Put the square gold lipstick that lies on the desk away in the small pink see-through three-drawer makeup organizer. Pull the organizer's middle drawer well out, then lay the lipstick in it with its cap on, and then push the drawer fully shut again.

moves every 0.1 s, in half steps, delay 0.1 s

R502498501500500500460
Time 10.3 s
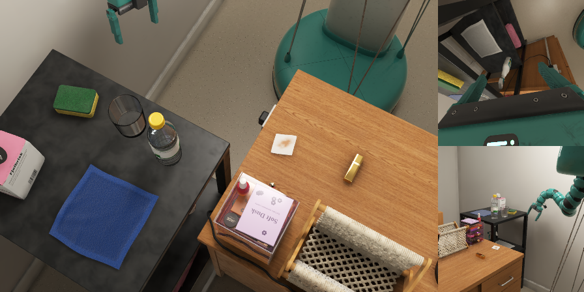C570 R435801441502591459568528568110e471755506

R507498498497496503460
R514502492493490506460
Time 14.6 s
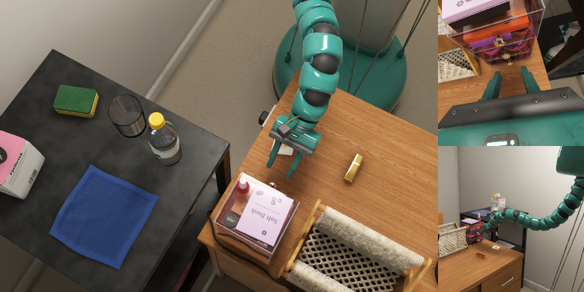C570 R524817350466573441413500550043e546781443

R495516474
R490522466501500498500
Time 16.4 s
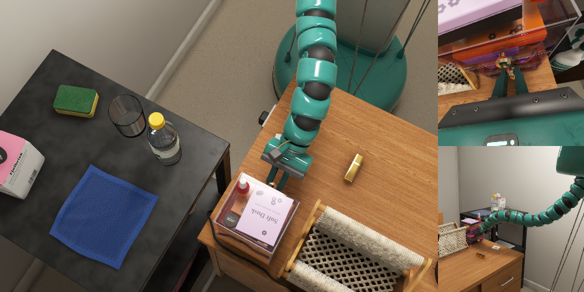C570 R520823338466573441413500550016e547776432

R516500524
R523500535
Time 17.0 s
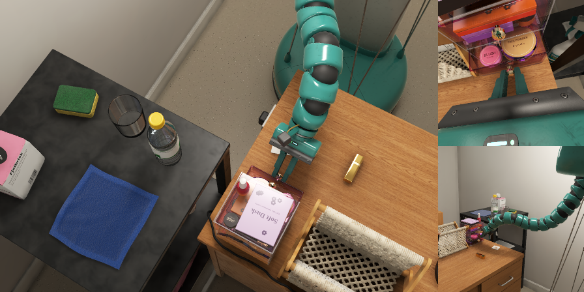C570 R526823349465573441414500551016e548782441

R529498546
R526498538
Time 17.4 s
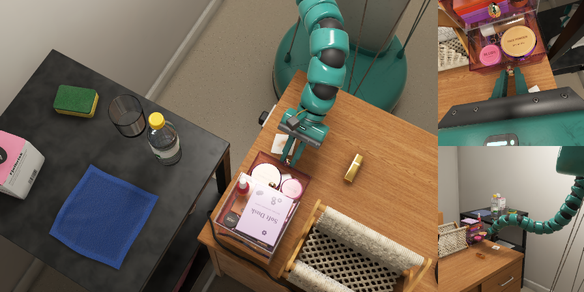C570 R531823358466573441414500551016e550786450

R508500507
hold
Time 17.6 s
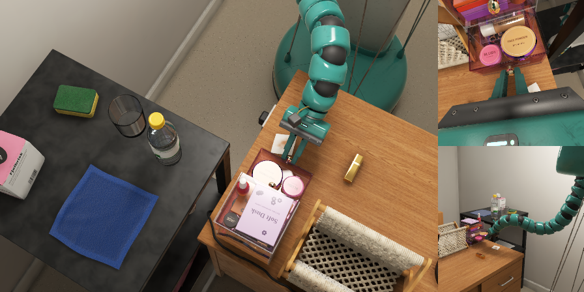C570 R531823359466573441414500550016e550787451

R506500502
hold
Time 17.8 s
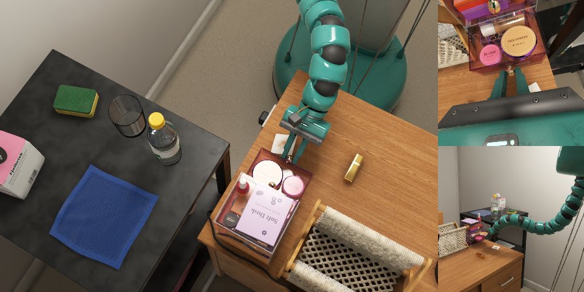C570 R532823359466573441414500550030e550787452

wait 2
R502498501
hold
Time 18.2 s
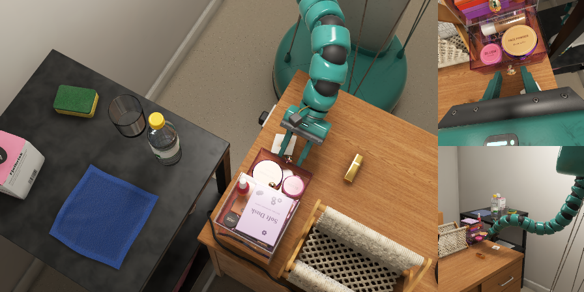C570 R532823359466573441413500550040e550787452

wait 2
R510494513
R520488525500500500510
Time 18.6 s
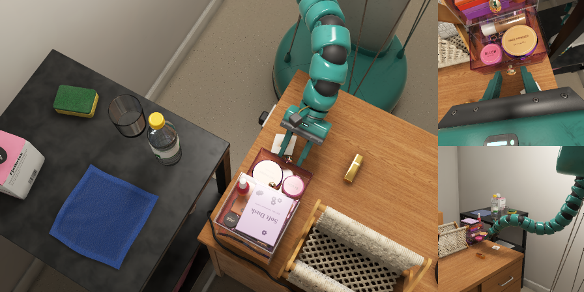C570 R532823360466573441413500550040e550787452

R549490534503500499500
R577494533505500498500
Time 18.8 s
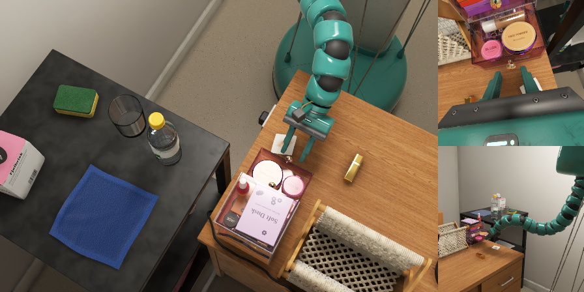C570 R535822363466574441413500550040e551788454

R601502527509502495500e557496503
R610508520509502495500
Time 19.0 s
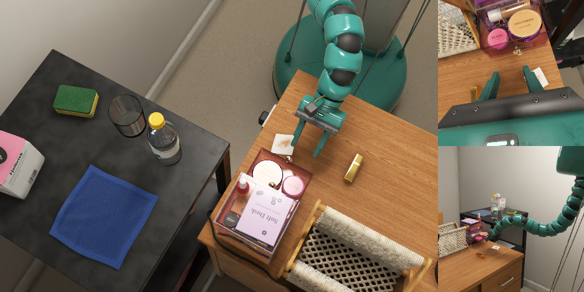C570 R544822366467575443413500550050e555788456

R617510509510500495500
R616514500513500494500
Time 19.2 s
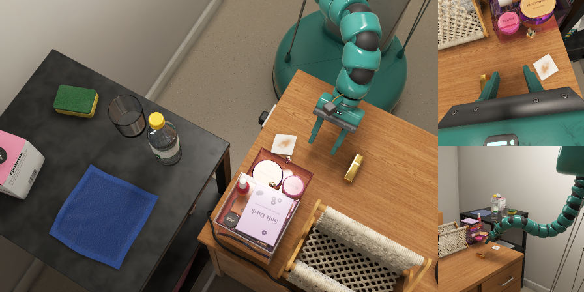C570 R555823368469578446414500551050e562788455

R611516490511500494500
R599516483509500493500
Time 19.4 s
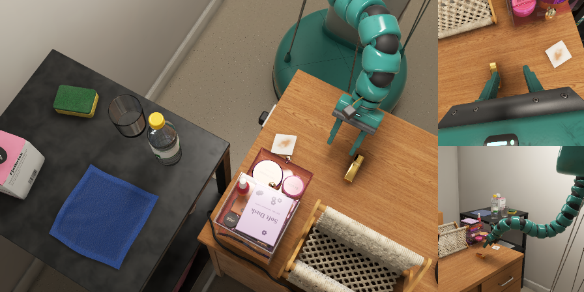C570 R567825368470581449414500551050e571786453

R564518484509500495500
R529518488
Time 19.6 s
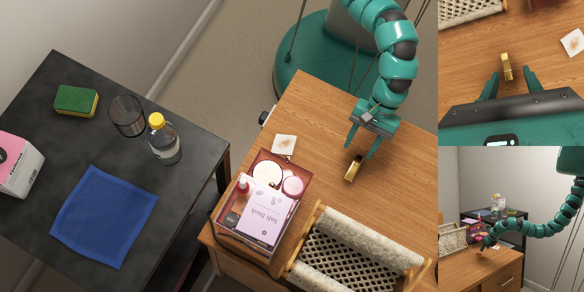C570 R577827365472583452414500551050e578784449

R509512493
R503504497
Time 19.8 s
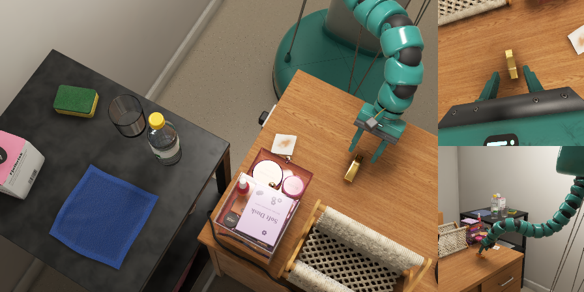C570 R579829364472584453414500551050e581783447

hold
hold
hold
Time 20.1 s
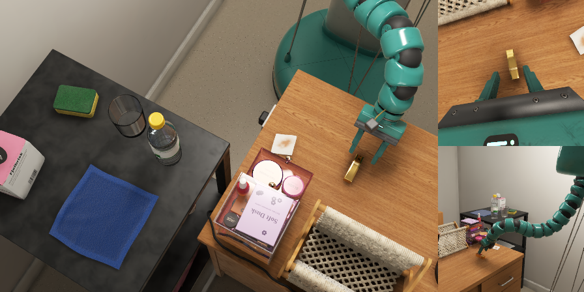C570 R579829364472584453414500551050e581783446

hold
R497510497
R491522490
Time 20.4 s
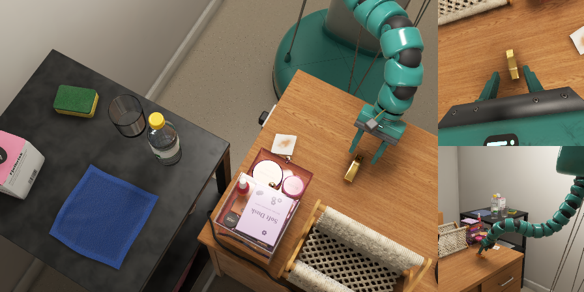C570 R579830364473584453414500551050e581783446

R487534484500502500500
R485538483
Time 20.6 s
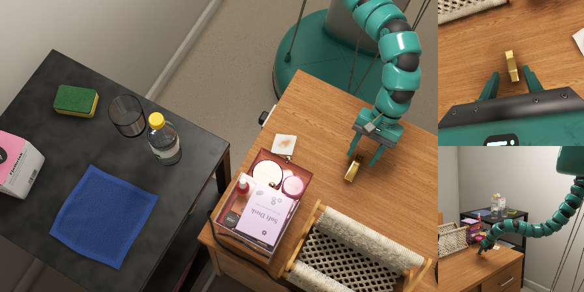C570 R578833362472584453414500551050e581783446

R489532485
R492524488500500500460
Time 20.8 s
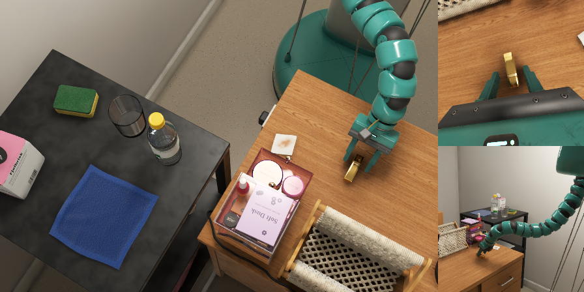C570 R576837360472584454414500552050e580784444

R497512492498500499460
R499502497498500499460
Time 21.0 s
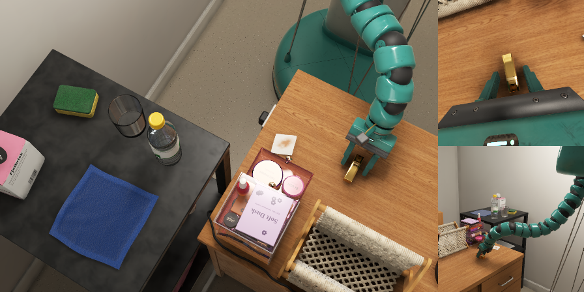C570 R575840359472584454414500552050e580784443

R499500502500500500460
R500498500500500500475
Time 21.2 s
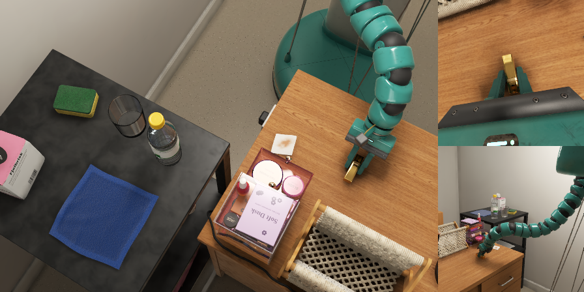C570 R575840359472584453414500552022e580784443

hold
hold
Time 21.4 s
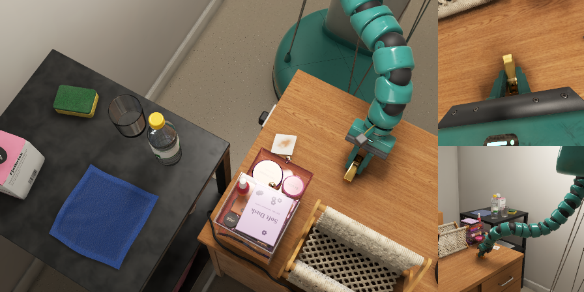C570 R575840358472584453414500552022e579784442

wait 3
R501486503
R499472502
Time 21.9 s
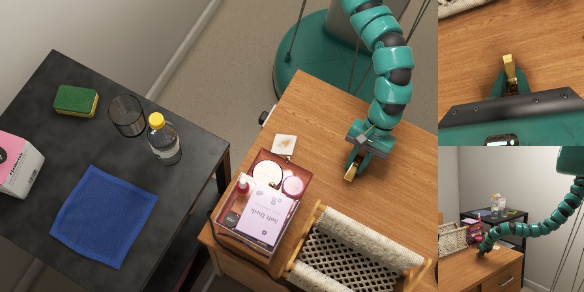C570 R575840359472584453414500552022e579784442

R494448498
R489426496
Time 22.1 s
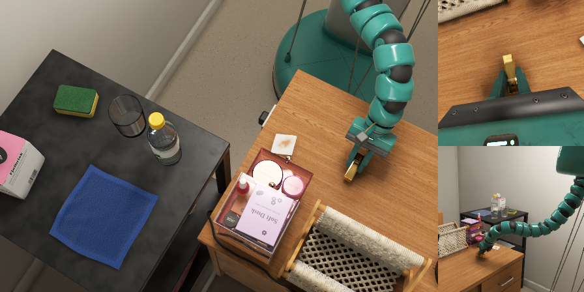C570 R575836359472584453414500552022e579783443

R478412491
R466408487
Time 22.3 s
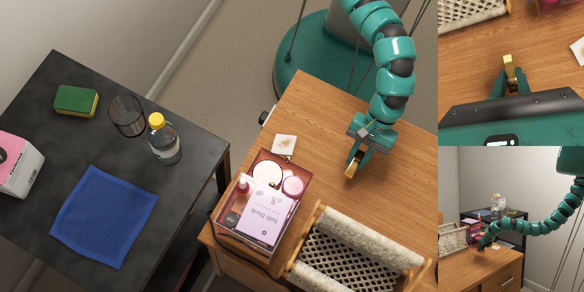C570 R573828358472584453414501552022e578781442

R451414483
R438420478
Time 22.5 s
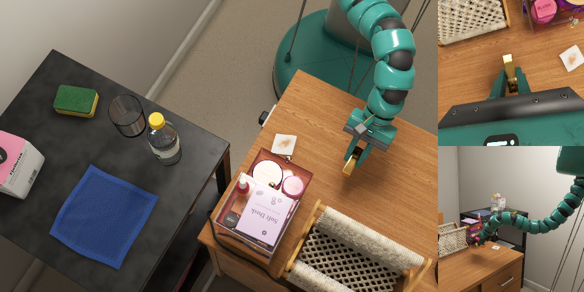C570 R569818357473584453414501551022e576777440

R424440475
R415460471501498503500
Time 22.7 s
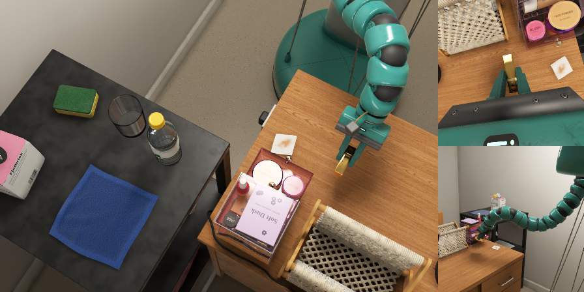C570 R562810354472584453414500552022e572773437

R409476469
R407484468
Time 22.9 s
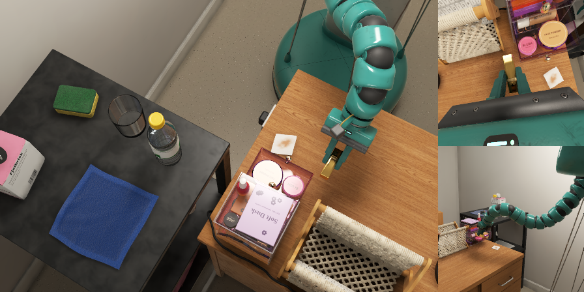C570 R553807351472584454414499551022e567770434

R412492468
R424498470498498499500
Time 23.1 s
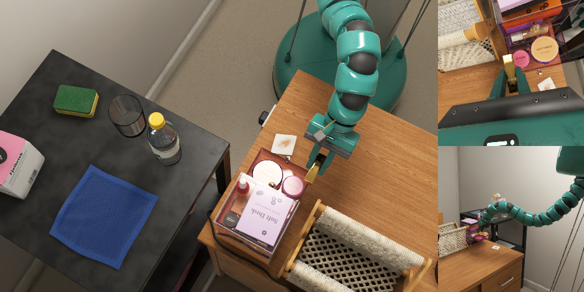C570 R542806347472584454414499551022e560768431

R450508478
R475512486
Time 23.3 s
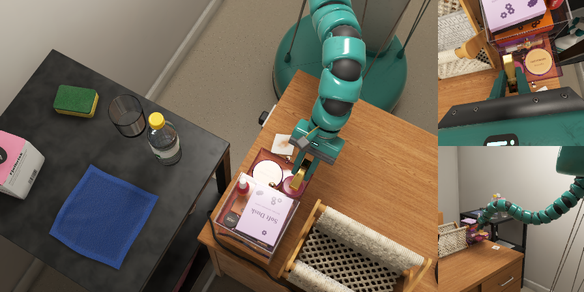C570 R535806344473584453414500550022e555766428

R494506493
R499502497
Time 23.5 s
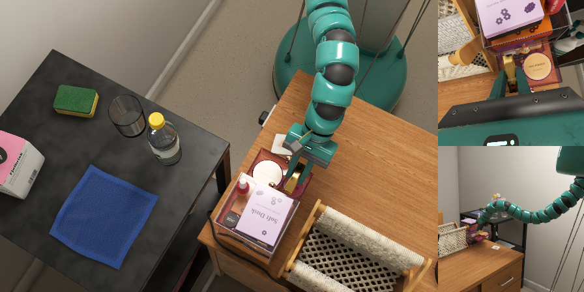C570 R533808342473584453413500550022e552766427

hold
hold
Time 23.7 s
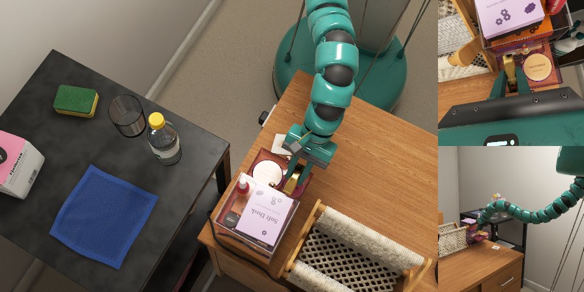C570 R532808342473584453413500550022e552766427

hold
R503510499
R503524499
